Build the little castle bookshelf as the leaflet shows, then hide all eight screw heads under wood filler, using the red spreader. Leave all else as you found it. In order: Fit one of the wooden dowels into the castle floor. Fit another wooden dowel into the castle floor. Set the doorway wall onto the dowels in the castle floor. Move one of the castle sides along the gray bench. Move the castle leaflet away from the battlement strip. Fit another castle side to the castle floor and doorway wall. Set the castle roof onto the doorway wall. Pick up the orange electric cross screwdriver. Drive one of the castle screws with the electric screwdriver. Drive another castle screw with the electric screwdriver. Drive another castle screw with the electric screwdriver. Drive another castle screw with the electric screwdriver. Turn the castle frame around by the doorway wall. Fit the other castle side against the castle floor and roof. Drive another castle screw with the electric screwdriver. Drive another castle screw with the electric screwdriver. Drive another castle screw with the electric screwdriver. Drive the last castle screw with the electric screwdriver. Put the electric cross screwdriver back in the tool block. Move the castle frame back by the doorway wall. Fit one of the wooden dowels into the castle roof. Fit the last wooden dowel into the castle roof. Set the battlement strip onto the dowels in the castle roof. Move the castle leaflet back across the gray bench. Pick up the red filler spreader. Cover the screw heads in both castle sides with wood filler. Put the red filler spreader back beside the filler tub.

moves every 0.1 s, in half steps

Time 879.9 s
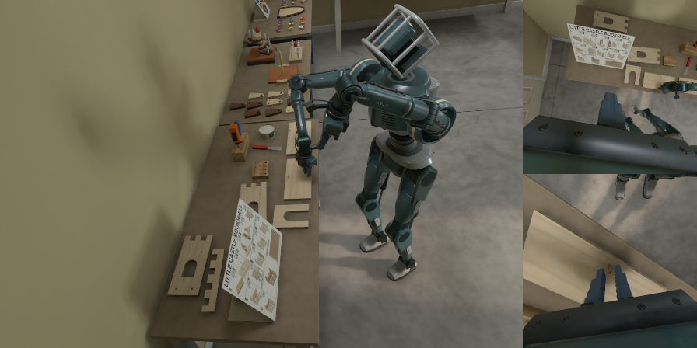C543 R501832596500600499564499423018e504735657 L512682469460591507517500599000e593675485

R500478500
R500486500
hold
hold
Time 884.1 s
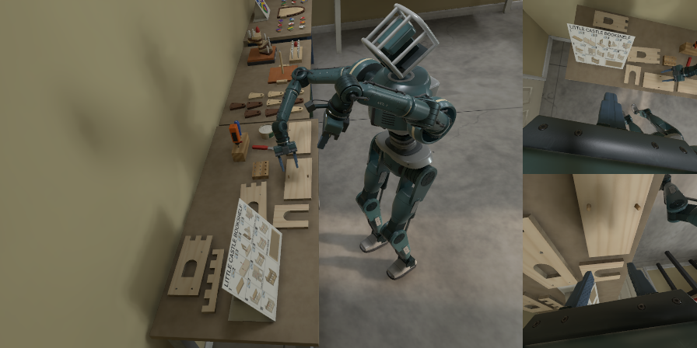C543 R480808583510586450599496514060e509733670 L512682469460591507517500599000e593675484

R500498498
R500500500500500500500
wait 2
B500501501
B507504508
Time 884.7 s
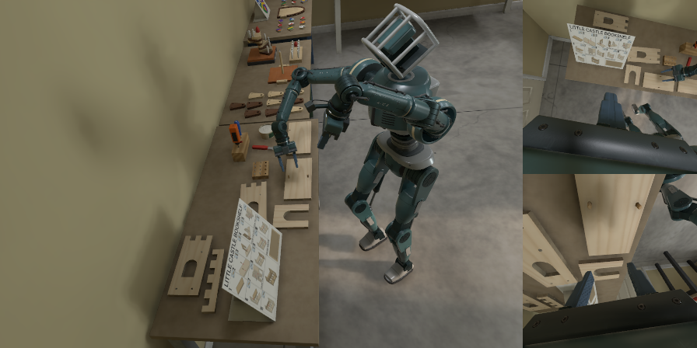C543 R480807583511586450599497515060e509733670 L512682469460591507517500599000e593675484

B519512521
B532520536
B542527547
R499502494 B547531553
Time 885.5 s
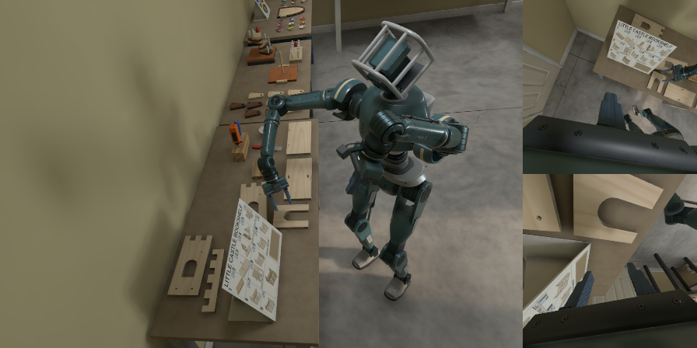C543 R468808518522586454592496538060e476733611 L527683415459591497493500600000e602675450

B510507512
hold
hold
hold
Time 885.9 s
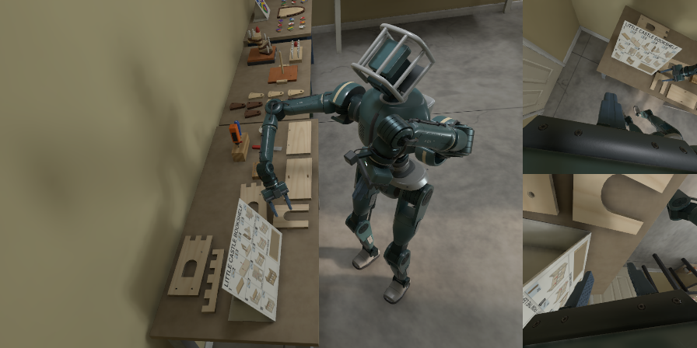C543 R468807514523586455592497540060e474733605 L529682413459591496491500600000e603675447

hold
hold
hold
hold
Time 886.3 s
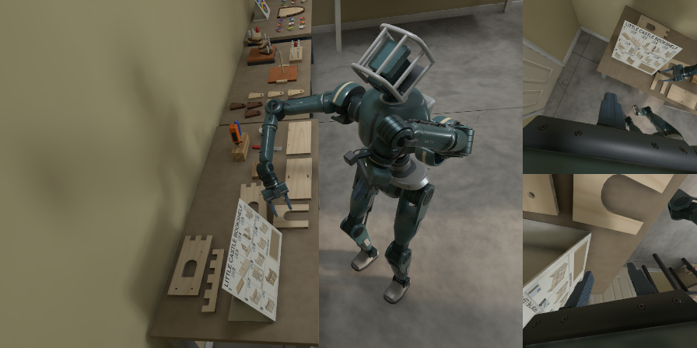C543 R468807513523586455592497540060e474733605 L529682412459591496491500600000e603675448

hold
hold
R502502502500496500500
R505504503498488500500
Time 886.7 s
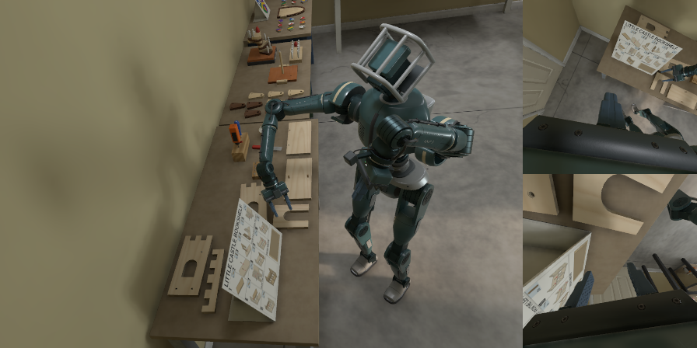C543 R468808513523586455591497541060e474733605 L529682412459591496491500600000e603675447

R507508503498478498500
R509512505498470498500
R511514506498466498500
R514516508496464499500
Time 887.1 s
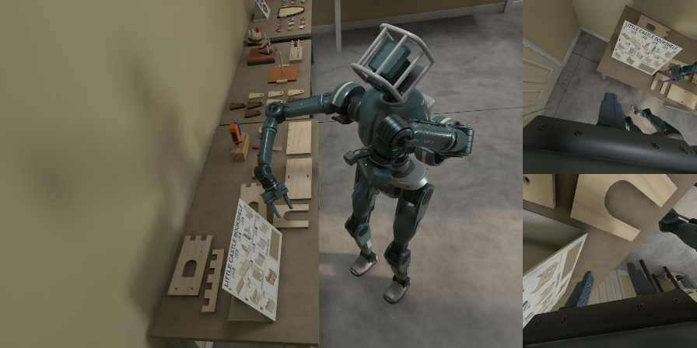C543 R470810514533585459581497558060e474736603 L529682412459591496491500600000e603675447

R512516510496462499500
R512516510498462498500
R512514508498462498500
R512514508496464499500e497508472
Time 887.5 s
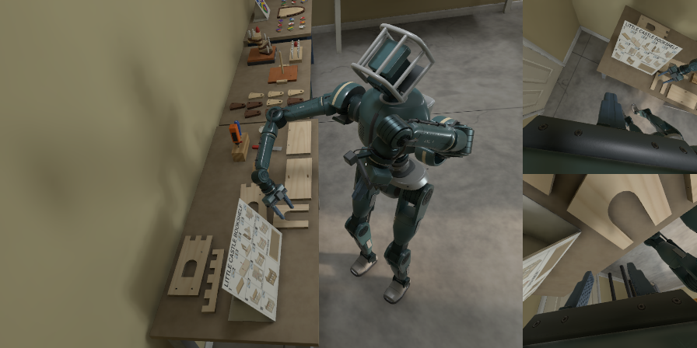C543 R472813516544584468562498579060e474740599 L529682412459591496491500600000e603675447

R512516510496462499500
R510516510496462499500
R510516510498464500500
R510516509498464500500
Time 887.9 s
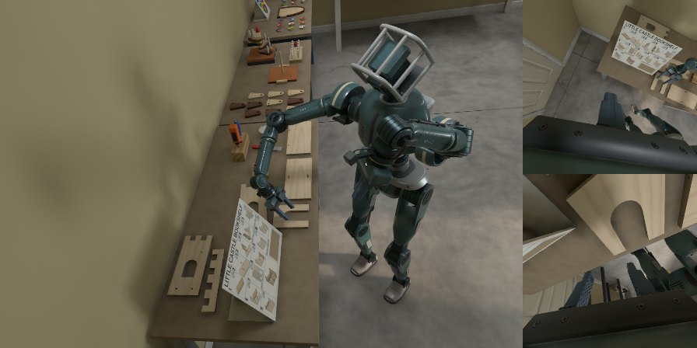C543 R475817519552583479538500593060e474742593 L529682412459591496491500600000e603675448

R510514509496464499500
R510512509496466499500
R507510507498476498500
R503506504500486500500
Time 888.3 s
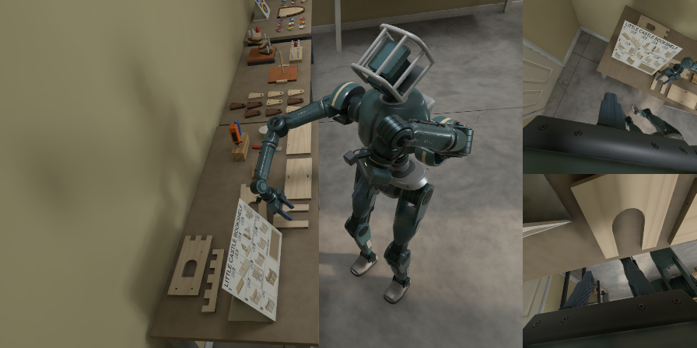C543 R477819520556582490515502599060e475745588 L529682412459591496491500600000e603675448

R502504502500492500500
hold
hold
hold
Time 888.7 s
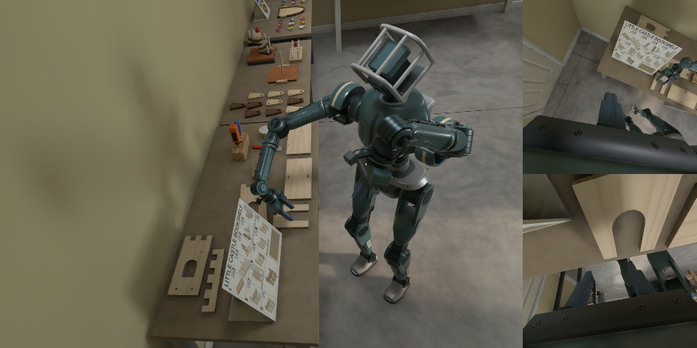C543 R477820520556582492511502599060e475745587 L529682412459591496491500600000e603675448

R498520500
R498542500e505516483
R500564500
R500574498
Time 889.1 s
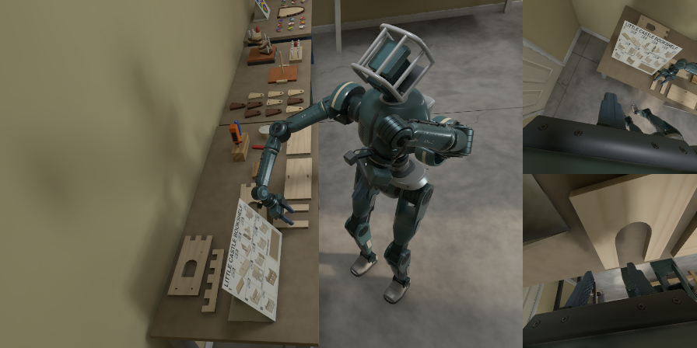C543 R477830521556582492511502599060e476749584 L529682412459591496491500600000e603675448

R502568500
R500554500
R498536498
R500522498
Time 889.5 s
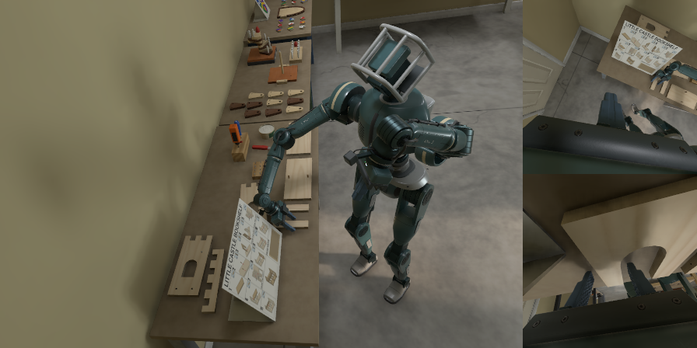C543 R476840520556582492511502599060e479756579 L529682412459591496491500600000e603675448

R500510500
hold
hold
R500500500502500500460
R500500500502500500460
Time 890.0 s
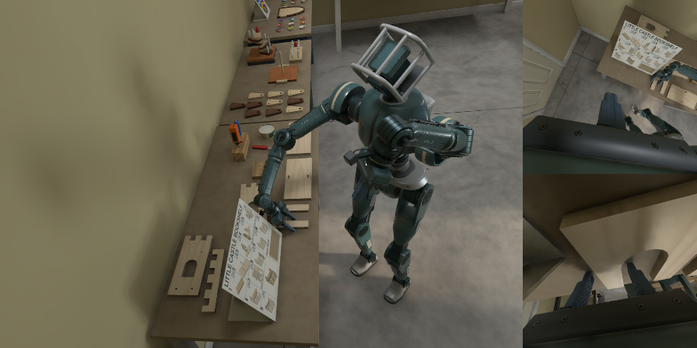C543 R476841520556582492511502599059e480757579 L529682412459591496491500600000e603675448

R500500500500500500460
R500500500500500500460
R500500500500500500460
hold
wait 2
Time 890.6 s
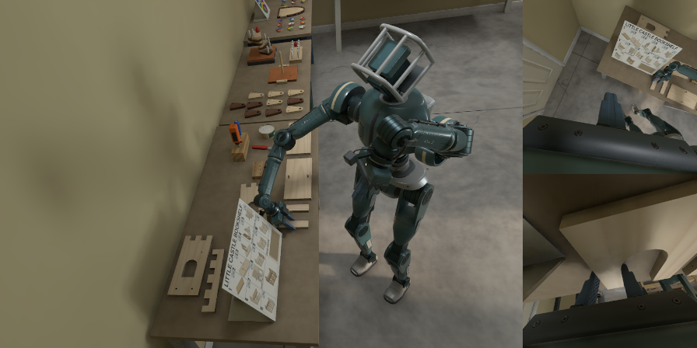C543 R476841520556582492511501599038e480757578 L529682412459591496491500600000e603675448

R500490500
R500478500
R500458500e487468520
R505442503e482462527
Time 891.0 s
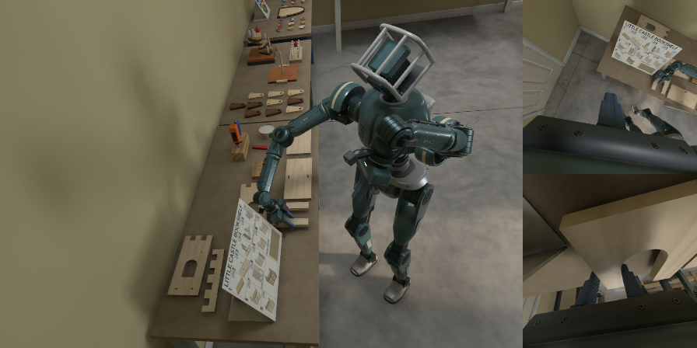C543 R477835520556582492512502599038e478754581 L528682412459591496491500600000e603675447

R517436515e482458548
R535442528e484460564
R552448544e488462575
R561454550e492462574
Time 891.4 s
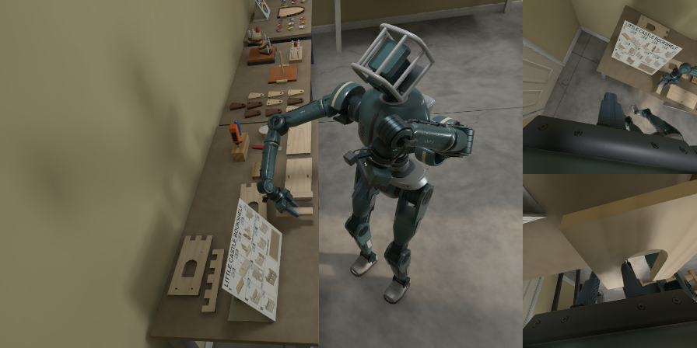C543 R485823527556582492512502599038e475746593 L529682412459591496491500600000e603675447

R554462544e498472561
R542474531e501484542
R521488515
R507496505
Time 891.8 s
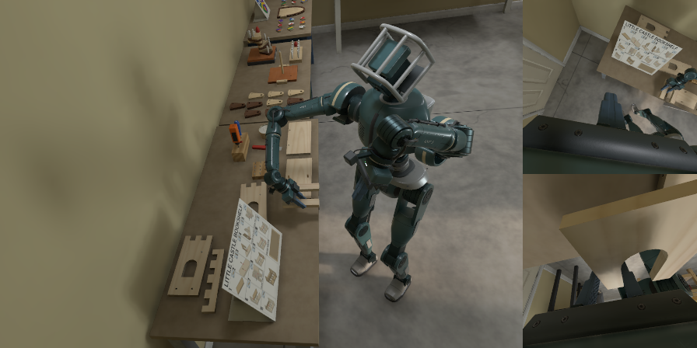C543 R492819533556582492512502599038e475741603 L529682412459591496491500600000e603675448

R500498500
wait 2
B497503502
B493508506
B488514511
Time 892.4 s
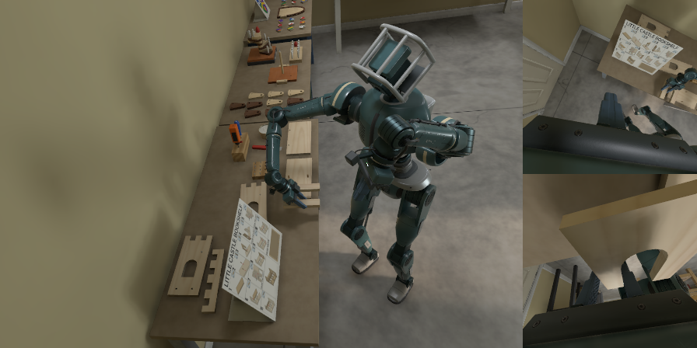C543 R494819532557582492511502599038e476741602 L531683411460591496490500600000e605675447

B484519516
B480524520
B477528522
B474532525
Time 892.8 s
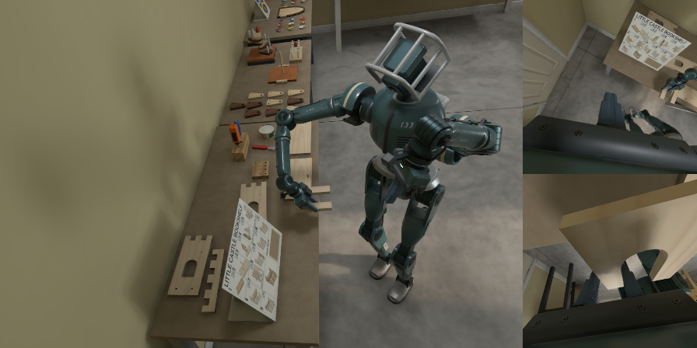C543 R508819524557582496505502600038e486741593 L552683405460591494485500599000e624675446

B471534527
B470536529
B470535529
B470535528
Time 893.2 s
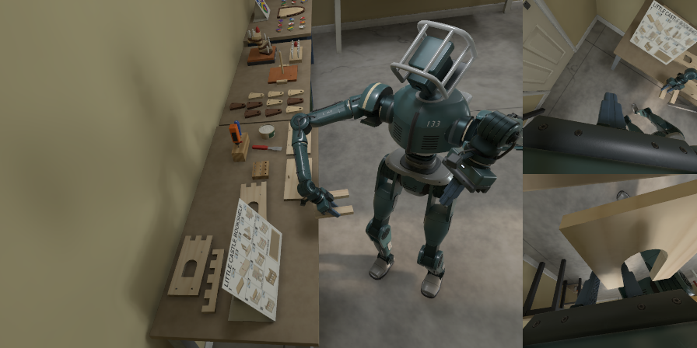C543 R531819513557582501497502600038e503741580 L584682399460591490476500597000e652675445

B471533527
B474531525
B477528523
B480524519
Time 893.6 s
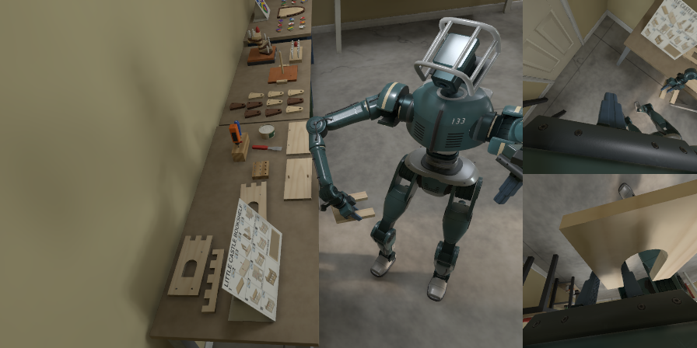C543 R552819506557582505489502599038e519741570 L614682396461591487469500595000e678675447

B484520515
B488514511
B493508507
hold
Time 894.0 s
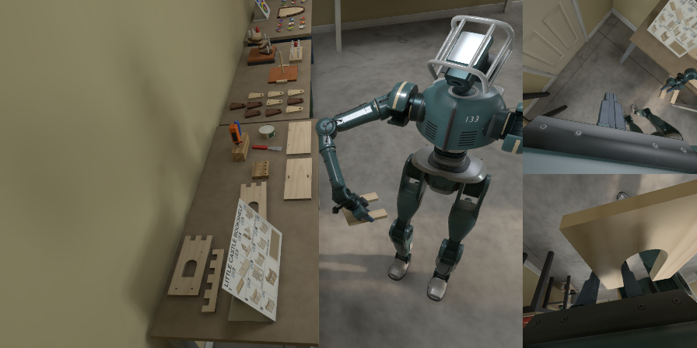C543 R562819502557582507486502599038e527741566 L628682395461591486466500594000e690675448

hold
hold
hold
hold
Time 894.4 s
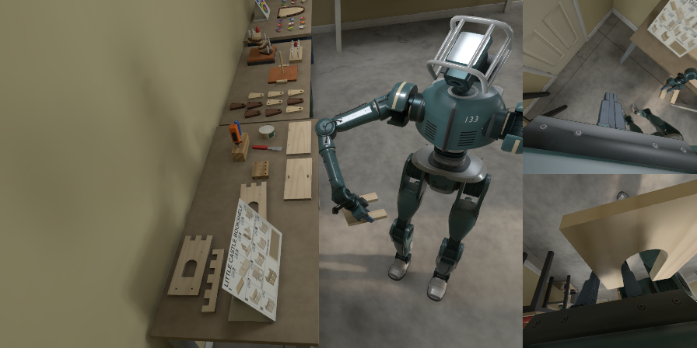C543 R561819502557582507486502599038e526741566 L627682395462591486466500594000e690675448

R488500510505504503500
R471500523507508507500
R447500544514512510500
R427500561521518515500
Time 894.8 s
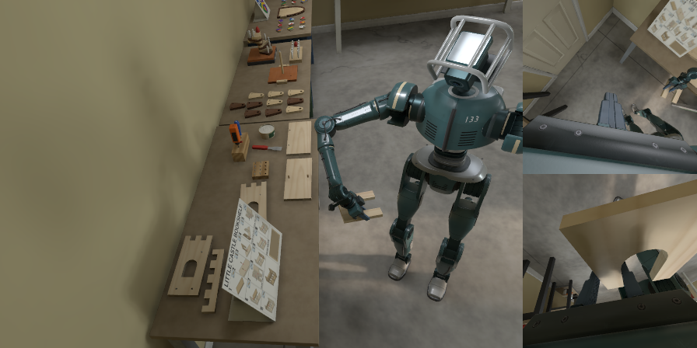C543 R556819507554584508491496600038e526740570 L628683395462591486466500594000e690675448

R415500573523522518500e496478545
R412498578523522518500e498476547
R410498578523522518500e499478545
R412498578526524520500e500482538
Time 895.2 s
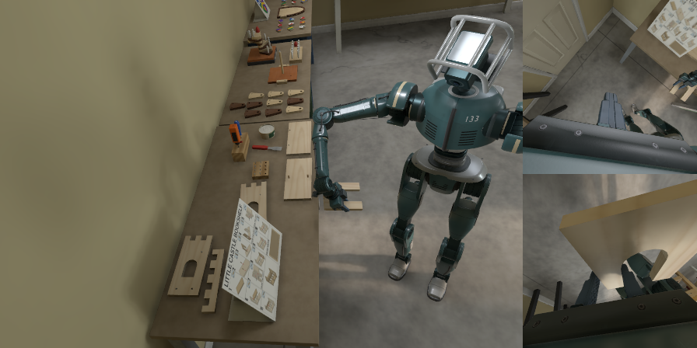C543 R537819524545588515509479597038e525735580 L628682395462591486466500594000e690675448

R412496580526524520500e502484536
R414494580526524520500
R416494581524524520500
R418494581524524520500
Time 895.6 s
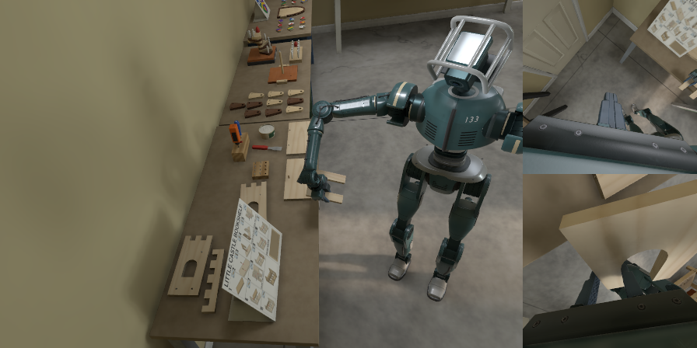C543 R519818541535591523531465589038e526733588 L628682395462591486466500594000e690675448

R420492579524524520500
R424490576524522522500
R428490575524522522500e502492512
R431490573524524522500e501490504
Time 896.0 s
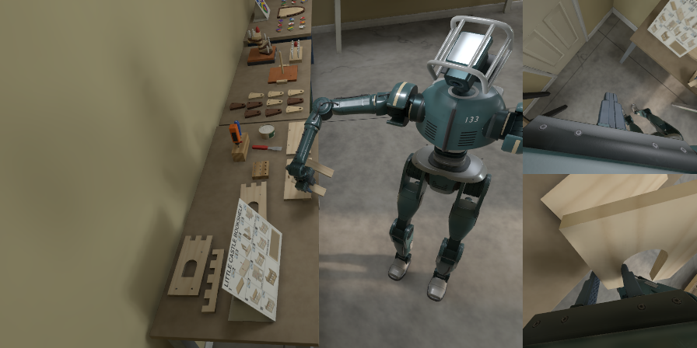C543 R502816558526591534551458575038e527731592 L628682395462591486466500594000e690675448

R435490570524524522500
R439490569524524522500
R444490566524522520500
R450490563522522523500
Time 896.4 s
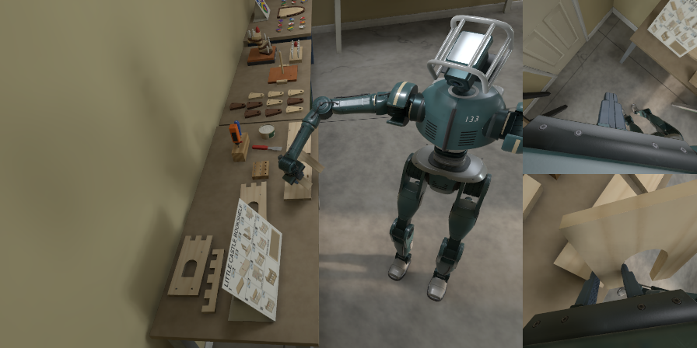C543 R489814573519587545570456556038e527731592 L628682395462591486466500594000e690675448

R455492558522522523500
R461492555522524523500
R466494548524522522500
R471494545524522522500
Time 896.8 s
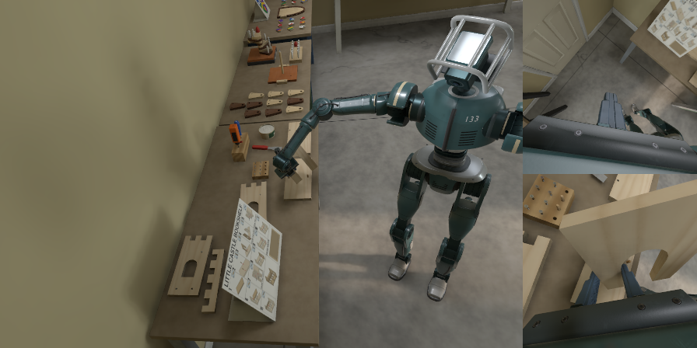C543 R480813585514582556585461536038e527732591 L628682395462591486466500594000e690675448

R478496540522522525500
R482498538522522525500
R487498533522520525500
R491498528522520523500e497506480
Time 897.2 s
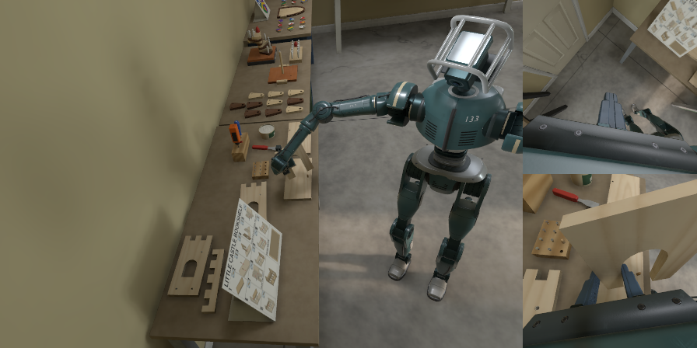C543 R476813593510574567595474515038e526734589 L628682395462591486466500594000e690675448

R496500525522520523500e496506478
R500502522522520525500
R503502520522520525500
R505502517520518521500
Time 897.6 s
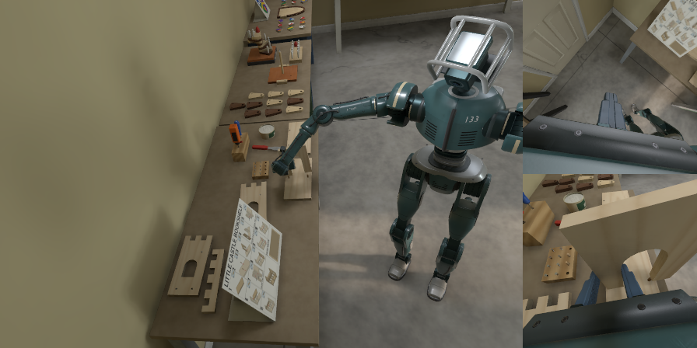C543 R475813598508564577600491497038e526736585 L628682395462591486466500594000e690675448

R506502511515512516500
R505500507510508509500
R502500502503504504500
hold
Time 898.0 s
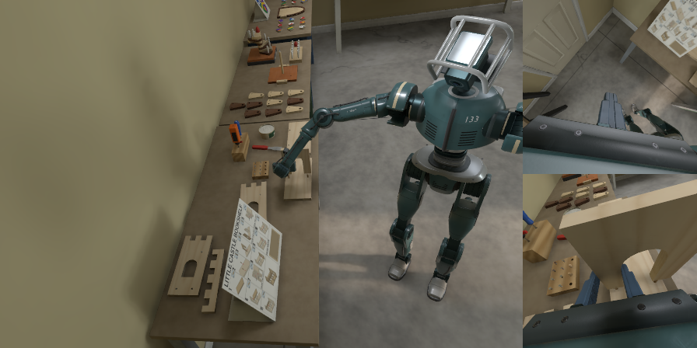C543 R476813600509558581599500489038e526738583 L628682395462591486466500594000e690675448

hold
R500506500
R500514500
R500518500
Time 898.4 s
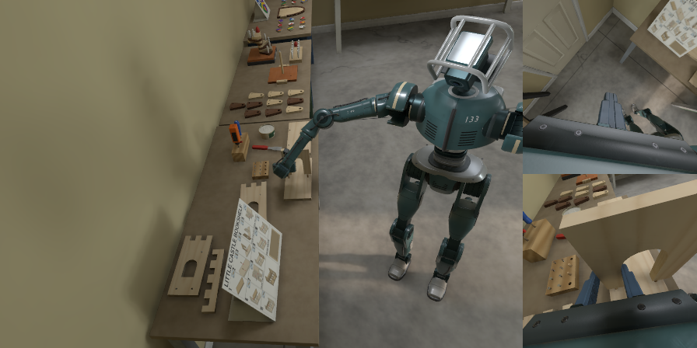C543 R476815600509559580599500489038e526739582 L628682395462591486466500594000e690675448

R500516500
R500514500
R500512498
R500508498 L500500500
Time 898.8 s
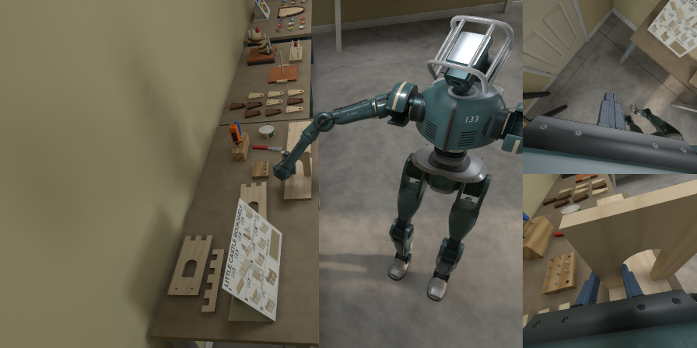C543 R476818600509559581599500489038e526742580 L628682395462591486466500594000e690675448

R500506500
R500506500500500500500
hold
hold
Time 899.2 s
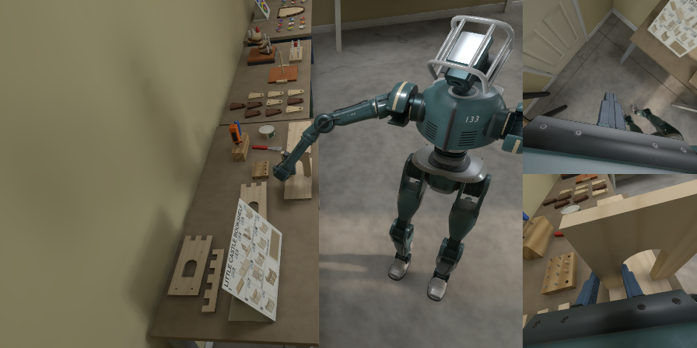C543 R476818600509558581599499489038e527743579 L628682395462591486466500594000e690675448

R500510500
R502512500
hold
R502506500
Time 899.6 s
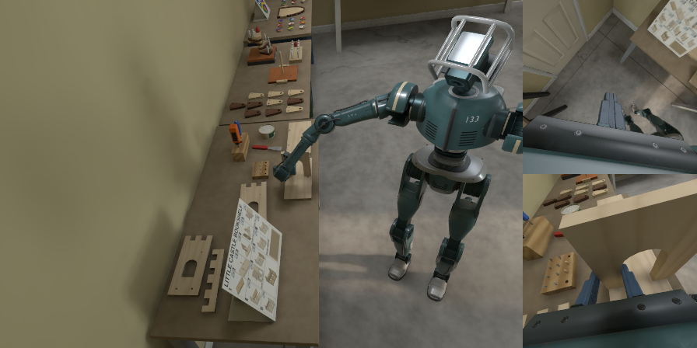C543 R476819600509558581599499489038e527743579 L628683395462591486466500594000e690675448

R502504500
R502502500498500500522
hold
R500500502
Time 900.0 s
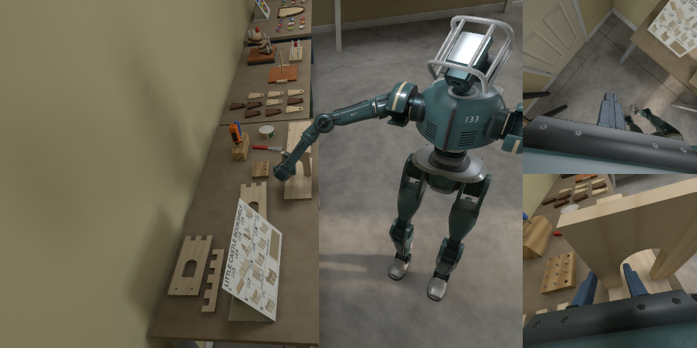C543 R476819600509558581599499489051e527743580 L628682395462591486466500594000e690675448

hold
hold
hold
R499494492
R497486482
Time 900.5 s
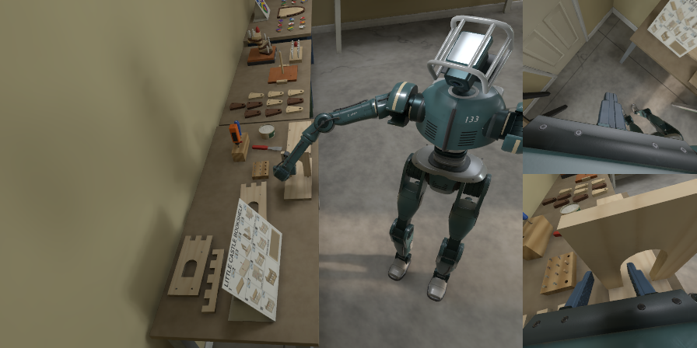C543 R476818600509558581599499489060e526742580 L628682395462591486466500594000e690675448

R496478466
R497472458496500501534
R499470458488498500500
R500472465480496499500
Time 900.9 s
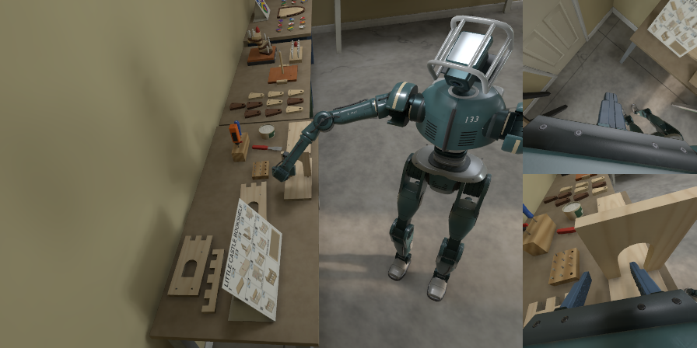C543 R475813592508562578599499490074e526738579 L628683395462591486466500594000e690675448

R505474461474492500500
R510474450467492499500e501456544
R516466428467492499500
R519458410469494499500
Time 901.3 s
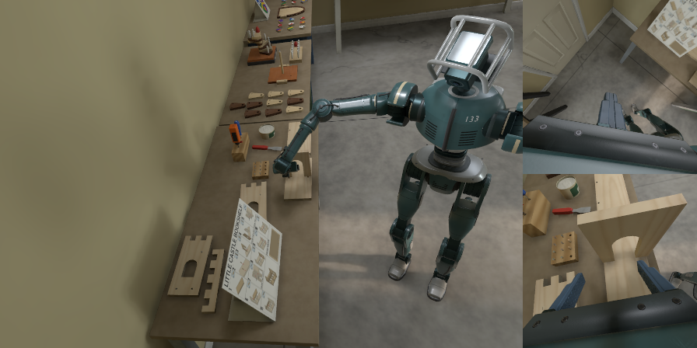C543 R477807580504577563600497496094e526730588 L628682395462591486466500594000e690675448

R521456399473494498500
R521456397475494498500
R523456395478494500500
R521458395480496499500
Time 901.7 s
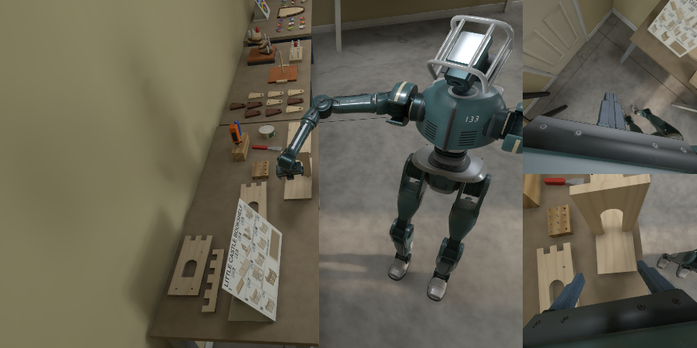C543 R482797558502588547600497502094e526726587 L628682395462591486466500594000e690675448

R521458395480496499500
R521458395480494499500e495480460
R521458395478494500500
R520458393476494500500
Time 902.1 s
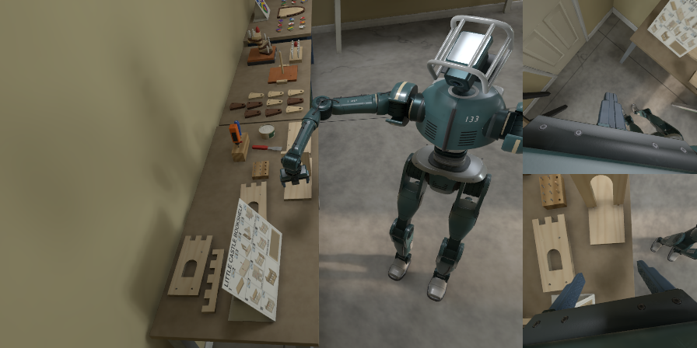C543 R487788535500594533600497506094e525722580 L628682395462591486466500594000e690675448

R519462399473494498500
R518466404471492499500
R513474421469492499500
R510480439467492499500
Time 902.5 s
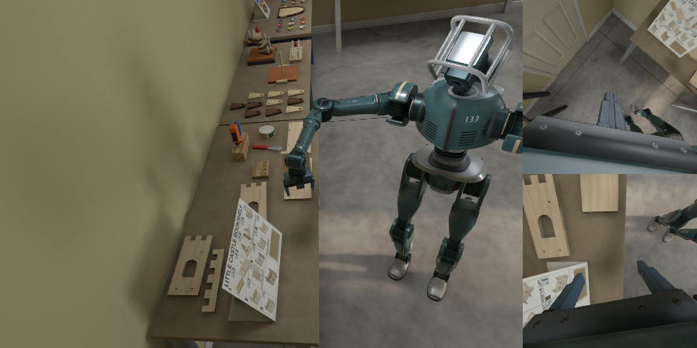C543 R490780515500599513599499512094e525720574 L628682395462591486466500594000e690675448

R507488460474494500500
R504494477482496499500
hold
R499500496
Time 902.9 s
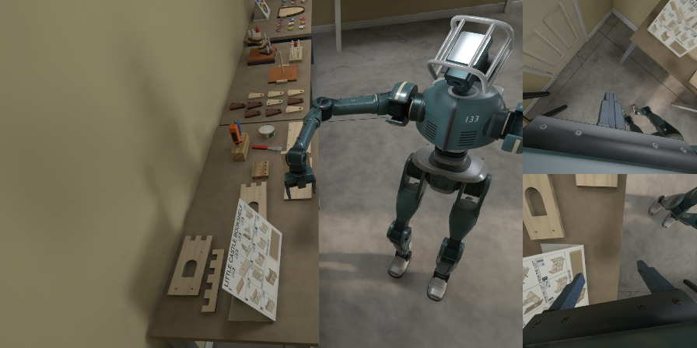C543 R491778509500600499599500515094e525721577 L628682395462591486466500594000e690675448

hold
hold
hold
B496496495
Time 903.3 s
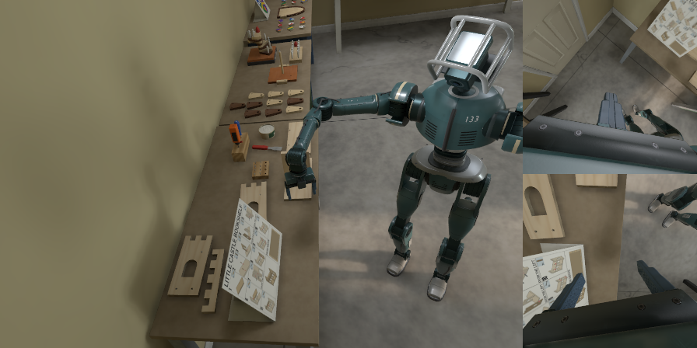C543 R491778509500600499599500515094e525721576 L627682395462591486466500594000e690675448

B488489486
B478482476
R499500508498500500500 B470476469
B464472463
